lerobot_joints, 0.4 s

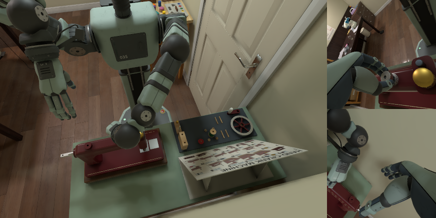R joints 161 38 65 111 78 -24 -21, 437 -186 478, 0 0 -100, 100 0 0, 81, tips 13 -10 103, 18 89 104, 3 90 105, -11 90 102. L joints 114 -12 40 54 -9 -79 -104, 465 -103 248, 0 0 -100, 83 55 0, 17, tips 15 -24 104, 20 -54 105, 5 -54 105, -9 -36 47. Torso joints 782. Base. Camera 750 -7 849, -52 13 -85, 24 97 0
{"right_j1.pos": 161.4, "right_j2.pos": 37.9, "right_j3.pos": 64.8, "right_j4.pos": 110.9, "right_j5.pos": 77.8, "right_j6.pos": -23.7, "right_j7.pos": -20.5, "right_grip.pos": 100, "right_thumb_x.pos": 12.5, "right_thumb_y.pos": -10.3, "right_thumb_z.pos": 103.3, "right_index_x.pos": 17.8, "right_index_y.pos": 89.0, "right_index_z.pos": 104.3, "right_middle_x.pos": 3.3, "right_middle_y.pos": 89.6, "right_middle_z.pos": 105.3, "right_ring_x.pos": -10.5, "right_ring_y.pos": 89.9, "right_ring_z.pos": 102.2, "left_j1.pos": 113.8, "left_j2.pos": -12.3, "left_j3.pos": 40.4, "left_j4.pos": 54.0, "left_j5.pos": -9.2, "left_j6.pos": -79.5, "left_j7.pos": -104.1, "left_grip.pos": 21, "left_thumb_x.pos": 15.3, "left_thumb_y.pos": -24.1, "left_thumb_z.pos": 104.0, "left_index_x.pos": 19.5, "left_index_y.pos": -54.0, "left_index_z.pos": 105.0, "left_middle_x.pos": 5.3, "left_middle_y.pos": -54.0, "left_middle_z.pos": 105.1, "left_ring_x.pos": -8.7, "left_ring_y.pos": -35.8, "left_ring_z.pos": 46.6, "t1.pos": 782.1, "forward.pos": 0.0, "left.pos": 0.0, "turn_left.pos": 0.0}

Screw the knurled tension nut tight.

{"right_j1.pos": 161.3, "right_j2.pos": 38.0, "right_j3.pos": 64.8, "right_j4.pos": 110.8, "right_j5.pos": 77.8, "right_j6.pos": -23.6, "right_j7.pos": -20.6, "right_grip.pos": 100, "right_thumb_x.pos": 12.5, "right_thumb_y.pos": -10.3, "right_thumb_z.pos": 103.3, "right_index_x.pos": 17.8, "right_index_y.pos": 89.0, "right_index_z.pos": 104.3, "right_middle_x.pos": 3.3, "right_middle_y.pos": 89.6, "right_middle_z.pos": 105.3, "right_ring_x.pos": -10.6, "right_ring_y.pos": 89.9, "right_ring_z.pos": 102.2, "left_j1.pos": 113.8, "left_j2.pos": -12.4, "left_j3.pos": 40.4, "left_j4.pos": 53.9, "left_j5.pos": -9.1, "left_j6.pos": -79.6, "left_j7.pos": -104.1, "left_grip.pos": 26, "left_thumb_x.pos": 15.8, "left_thumb_y.pos": -21.6, "left_thumb_z.pos": 104.3, "left_index_x.pos": 19.8, "left_index_y.pos": -56.4, "left_index_z.pos": 105.1, "left_middle_x.pos": 5.4, "left_middle_y.pos": -55.0, "left_middle_z.pos": 105.1, "left_ring_x.pos": -8.7, "left_ring_y.pos": -35.9, "left_ring_z.pos": 46.5, "t1.pos": 782.1, "forward.pos": -0.1, "left.pos": 0.0, "turn_left.pos": 0.0}
